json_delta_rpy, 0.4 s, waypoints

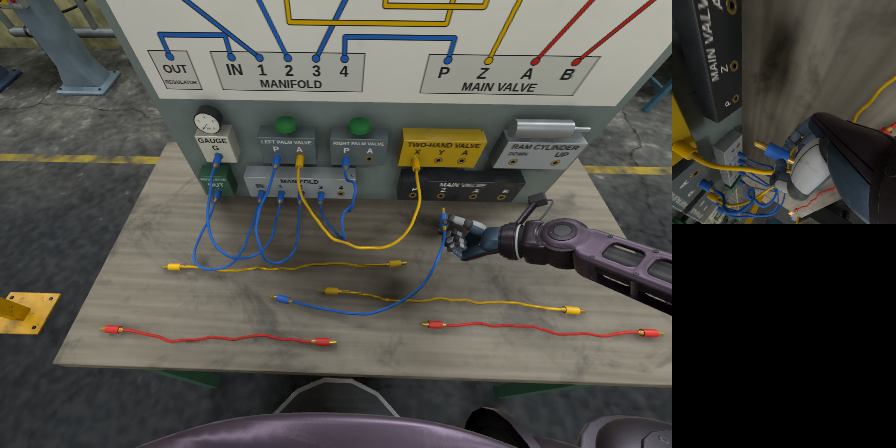R 458 -198 954, 43 90 5, 6 2 -100, 3, tips 15 28 90, 15 49 91, 5 38 53, -9 37 46, -19 36 43. Base. Head 2 56. Camera 121 -2 1446, 56 2 -83, 3 -100 0

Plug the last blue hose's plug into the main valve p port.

{"arm": {"position": {"x": 52.1, "y": 8.4, "z": -66.5}, "rotation": {"roll": -1.9, "pitch": 9.5, "yaw": -7.3}, "grip": 0.00, "thumb": {"thumb_x": 3.9, "thumb_y": 23.3, "thumb_z": -15.3}, "index": {"index_x": 5.1, "index_y": -21.4, "index_z": -15.3}, "middle": {"middle_x": 0.0, "middle_y": 0.0, "middle_z": -0.5}, "ring": {"ring_x": -0.1, "ring_y": 0.1, "ring_z": 0.5}, "little": {"little_x": 0.9, "little_y": -0.5, "little_z": -0.4}}, "base": {"forward": 0.1, "left": -0.2, "turn_left": 0.0}}
